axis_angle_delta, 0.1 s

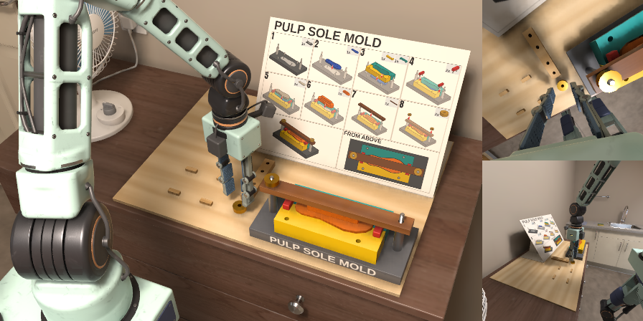R 411 -61 68, 0 0 -100, -30 -95 0, 40. Base. Camera -317 -475 896, 65 36 -67, 42 -90 -8

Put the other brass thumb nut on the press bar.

position: 0.0 0.0 -0.9; rotation: 0.00 0.00 1.00 0.5
base: 0.0 0.0 0.0
